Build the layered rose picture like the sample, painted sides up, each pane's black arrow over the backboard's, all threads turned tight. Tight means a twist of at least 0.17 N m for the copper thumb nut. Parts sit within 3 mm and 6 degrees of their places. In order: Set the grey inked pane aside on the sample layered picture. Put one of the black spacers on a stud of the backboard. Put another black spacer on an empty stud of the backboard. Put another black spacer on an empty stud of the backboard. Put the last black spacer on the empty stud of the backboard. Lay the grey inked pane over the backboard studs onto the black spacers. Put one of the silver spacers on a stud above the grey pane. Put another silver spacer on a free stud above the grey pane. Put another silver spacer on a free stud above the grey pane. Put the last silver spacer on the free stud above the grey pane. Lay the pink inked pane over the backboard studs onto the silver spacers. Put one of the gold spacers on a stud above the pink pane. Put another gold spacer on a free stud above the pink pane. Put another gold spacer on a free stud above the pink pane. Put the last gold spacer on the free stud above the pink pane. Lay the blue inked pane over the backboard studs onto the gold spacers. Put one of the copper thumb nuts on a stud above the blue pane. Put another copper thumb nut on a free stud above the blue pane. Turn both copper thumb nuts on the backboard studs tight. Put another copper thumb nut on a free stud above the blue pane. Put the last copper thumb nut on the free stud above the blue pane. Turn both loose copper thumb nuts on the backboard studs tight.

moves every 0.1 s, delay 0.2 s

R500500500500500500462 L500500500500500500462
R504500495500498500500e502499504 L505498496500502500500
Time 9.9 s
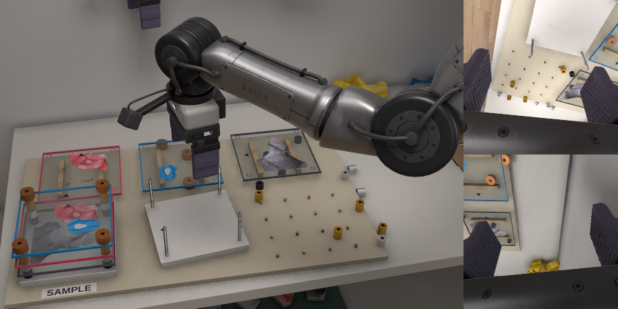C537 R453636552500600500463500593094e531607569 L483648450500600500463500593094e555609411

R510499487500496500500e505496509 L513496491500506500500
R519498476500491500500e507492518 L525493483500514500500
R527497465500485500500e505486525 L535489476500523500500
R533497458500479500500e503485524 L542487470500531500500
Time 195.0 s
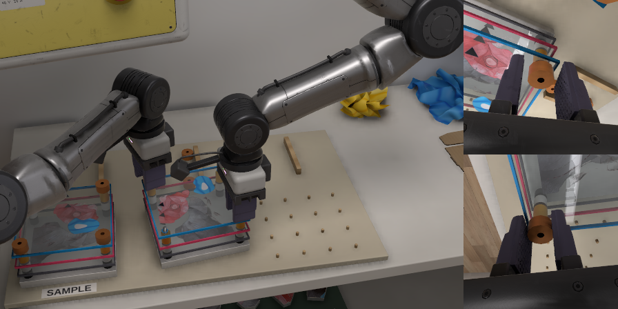C537 R502683455500600500478500597024e573604479 L461682477500600500453500588033e413639411

R499500500500564500500 L500500500500563500500
R499500500500564500500 L500500500500564500500e465511540
R500500500500563500500 L500500500500564500500
R500500500500563500500 L500500501500564500500e470504545
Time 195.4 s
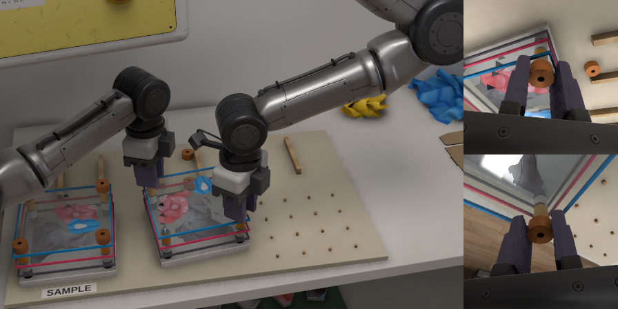C537 R502683455500600500563500578024e574602470 L461682477500600500534500594024e401645422

R500500500500564500500 L500500501500564500500
R500500500500564500500 L500500501500564500500
R500500500500564500500e494492459 L500500501501564500500e479495548
R500500500500564500500 L501500501501564500500
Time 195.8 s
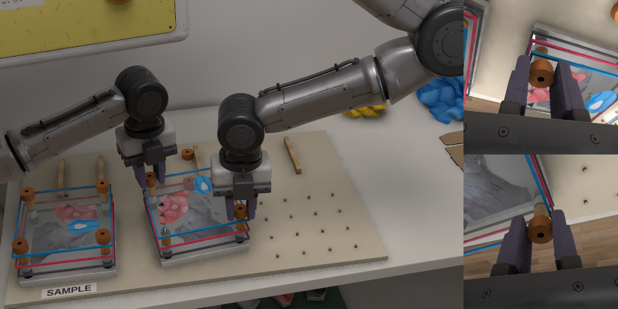C537 R502683455500600500600500500024e574600457 L460682477500600500595500531024e389647440

R500500500500563500500e486491451 L501500501500564500500
R500500500500563500500e486493459 L501500501500563500500
R500500500500559500510e484494463 L501500501500563500500
R501500500500539499500 L502500501500564500500
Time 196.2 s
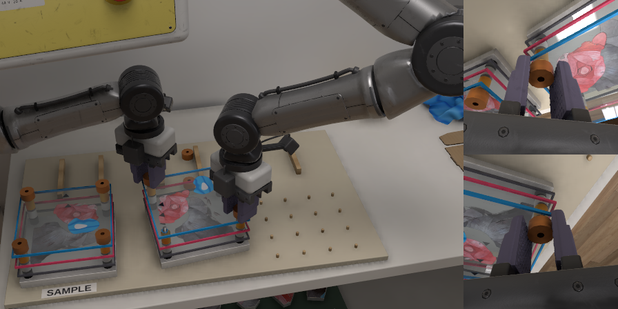C537 R501683455500600500553500415024e569595434 L460682477500600500577500436024e380642464

R501500500500512499500 L502500500500564499500e498476548
R500500500500477500500e510504523 L502500500500564499500
R500500501500451500500 L502500500500564499500
R501500501500438500500e520510555 L502500500500564500500
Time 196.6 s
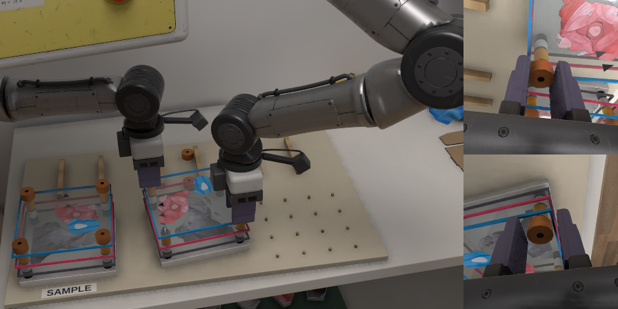C537 R502683455500600500525500403034e566594428 L460682477500600500510500400024e379636478

R501500499500436500500 L502500499500563500500
R501499499500436500500 L502500499500563500500
R501499499500437500500e507508545 L502500499500563499500
R501500500499438500500 L502500499500563499500
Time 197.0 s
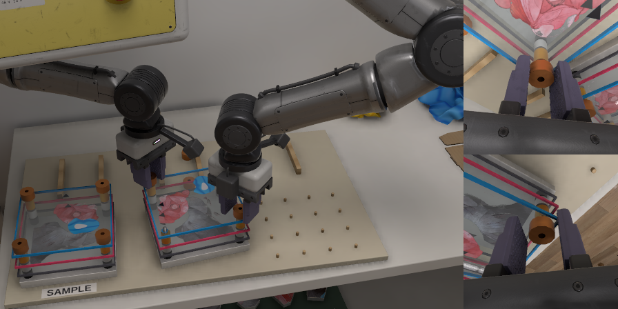C537 R501683455500600500589500455034e573598446 L460682478499600500428500430024e381625495

R501500500499439500500 L501501499500559500510e512480518
R500500499500438500500 L501500499500540500500
R500500499500437500500 L501500498500514500500e498503497
R500500499500437500500 L501500499500481499500e486525478
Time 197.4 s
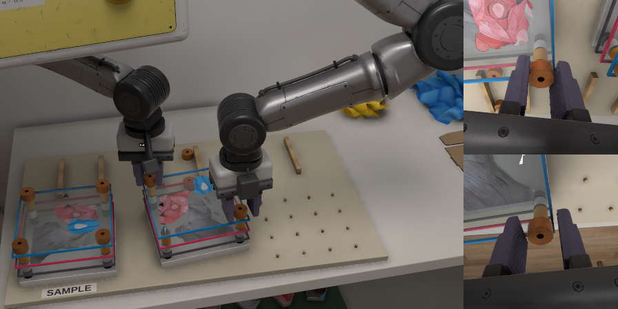C537 R502683455500600500592500540034e575601463 L460682478499600500400499507024e388613506

R499500500500437500500 L500500500500454500500
R499500499500437500500 L499501500500439500500
R500500500500436500500 L500500501500436500500
R501500501500437500500 L500501500500437500500
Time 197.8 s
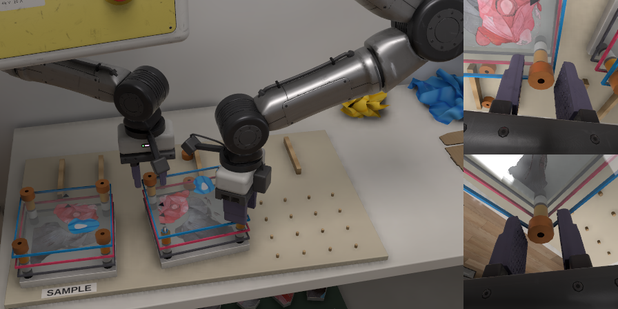C537 R501683455500600500527500596034e574603474 L460682477500600500404500473034e384621500

R500500500500439500500 L500500499500438500500e494524465
R499500500500439500500 L500500500500438500500
R499500500500437500500e492506522 L500500501501438500500
R500501500500436499500 L500501500500437501500
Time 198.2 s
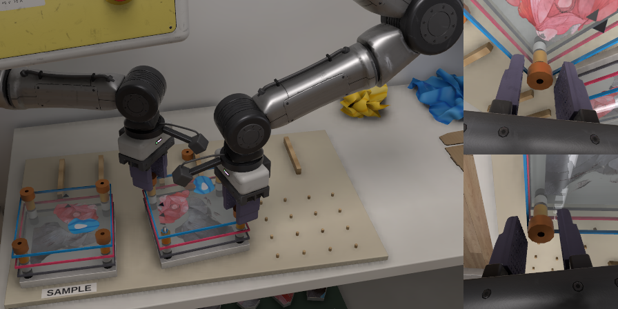C537 R502683455500600500443500582034e572605482 L461682477500600499460500408034e379632485

R500500500500436500500 L500500499500436501500
R500500500500437500500 L500500500500436500500
R500500500500437500500 L500500500501437500500e510514455
R500500500500437500500 L500500500500437500500
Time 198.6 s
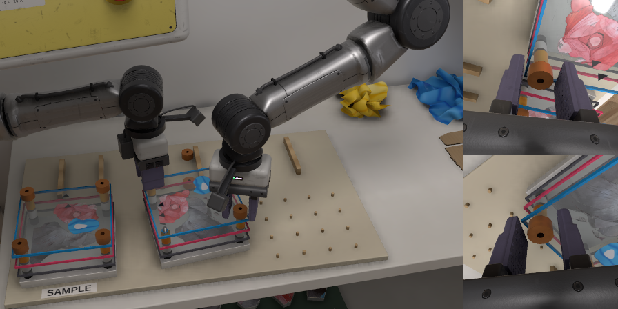C537 R502683455500600500400500506034e569607491 L460683477500600499547500412034e380641467

R500500500500438500480 L500500500500437500500
R500500500500456500500 L501500500500437500500e519507455
R500500499500482500500 L501500500501437500500
R500500500500516500500 L501500500501437500500
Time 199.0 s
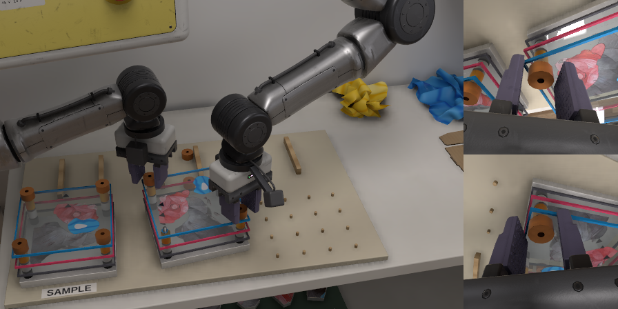C537 R502683455500600500430500428034e565609498 L460683477500600499598500481034e385646448

R500500500500544500500 L500500499500437500500e528497457
R500500500500560500500 L501499500500436500500
R500500500500563500500e509495483 L500499501500436500500e533491462
R500500500500564500500 L501500499500437500500
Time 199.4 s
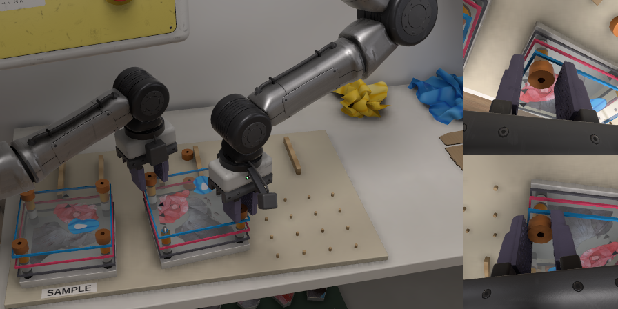C537 R502683455500600500412500453023e566609497 L460683477500600500576500565034e395646430

R500500500500564500500 L500500500501437501500e536485466
R500500500500563500500 L501500500501438501500e531486474
R500500500500561500500 L500500501501440500480e516492488
R500500500500562500500 L500499501500456500500e505497497
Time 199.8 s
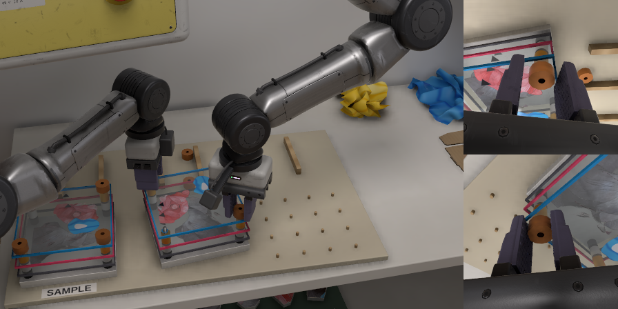C537 R502683455500600500408500540023e570607490 L460683477500600500497500600034e409642414

R500500500500563500500
R500500500500564500500 L501500500500513500500
R500500500500563500500 L501500500500542500500e474513521
R500500500500564500500 L500500500500559500500
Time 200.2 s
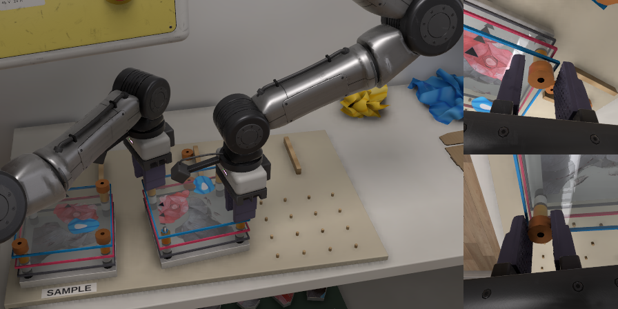C537 R502683455500600500472500596023e572605482 L461682477500600500451500587028e413639411

R500500500500563500500 L500500500500564500500e462514537
R500500500500564500500 L500500500500565500500
R500500500500563500500e502495476 L500500500500563500500e467508542
R500500500500546500500 L500501500500546500500
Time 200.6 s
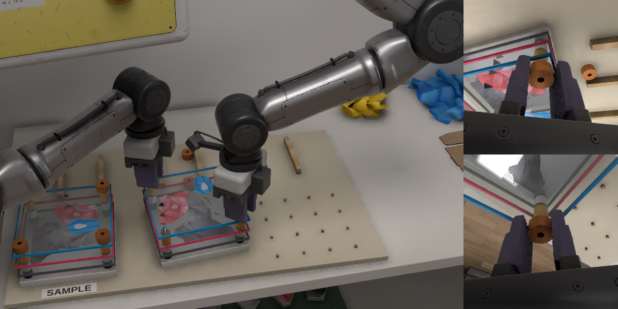C537 R502683455500600500557500582023e574603472 L460683477500600500528500596024e401645422

R500500500500522500500 L500501500500522500500
hold
hold
R500500500500524500500 L501501500500525500500
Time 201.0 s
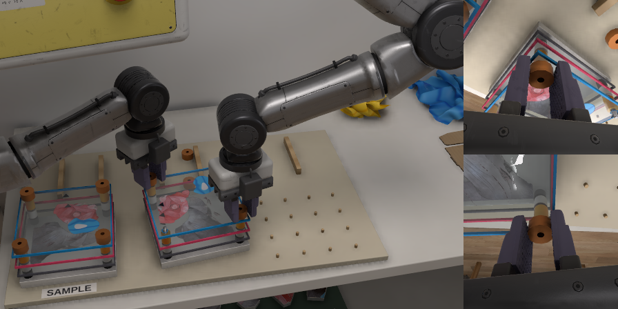C537 R502683455500600500591500542023e575601465 L460683477500600500573500569024e392647434

R500500500500549500500 L501501500500550500500e480499536
R500500500500563500500 L501501500500562500500
R500500500500564500500e496493462 L501501501500563500500
R500500500500564500500 L501501501500564500500
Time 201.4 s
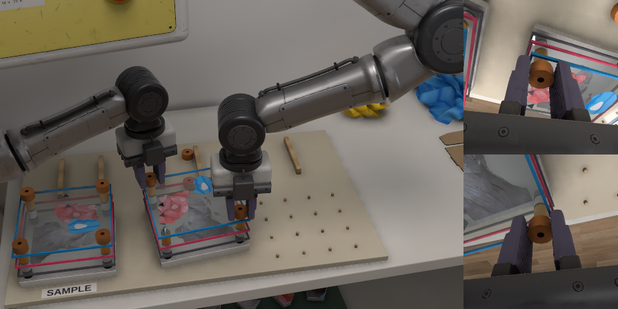C537 R502683455500600500600500500023e575600460 L460683477500600500595500531024e388647441

R500500500500563500500 L501501501500564500500e485488550
R500501500500563500500 L501501501500564499500
R500501500500559500512e480491449 L501501501500564499500
R500500500500539500500 L501501500500564500500
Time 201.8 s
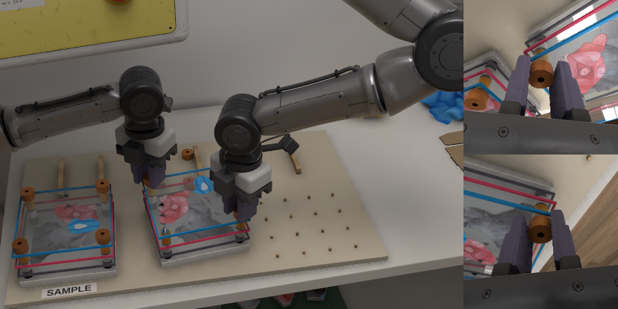C537 R502683455500600500562500422023e572597443 L460683477500600500584500445024e381644460

R500500500500512500500 L501501500500563500500
R500500500500478500500 L501501500500563500500
R500500500500451500500e518509545 L501501500500564500500e505473545
R500500501500438500500 L501501500500564500500
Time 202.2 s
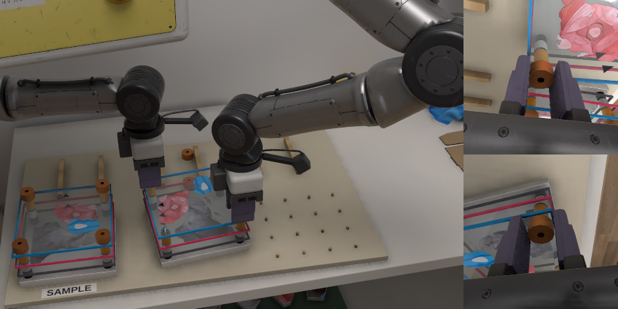C537 R501683455500600500525500403032e566594429 L460683477500600500510500400024e379636478

R501500500500436500500 L501501500500564499500
R500500499500437500500e510509549 L501501500500564499500
R500500500500437500500 L501501500500564500500
R500500501499438500500 L501501500501563500500e517472526
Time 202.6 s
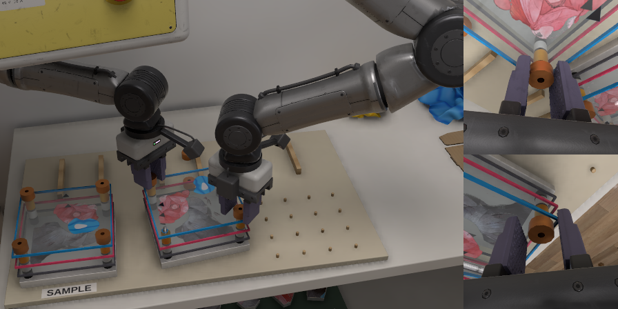C537 R501683455500600501594500465035e574599452 L460683477500600499421500439024e383621499

R500500499499438500500 L501500499500559499511e509485513
R500500499500438500500 L501500499500539499500e503496503
R500500499500438500500 L501500499500514500500e498505496
R500500500500437500500 L501500499500481500500e488524478
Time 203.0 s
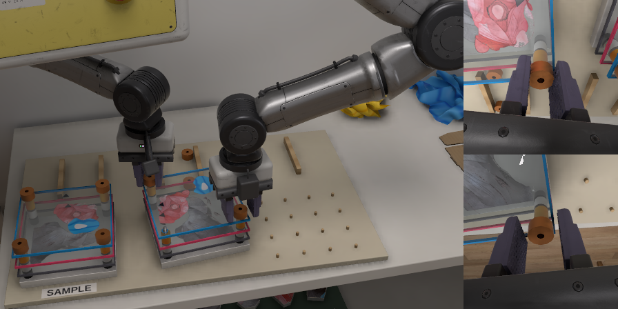C537 R502683455500600500592500540035e575601463 L460683478500600500400500507023e387614505

R500500500500436500500 L501500499500454500500
R500500499500436500500 L500501499500439500500
R500500500500437500500 L500500501501436500500
R500500501500438500500 L500500501501437500500
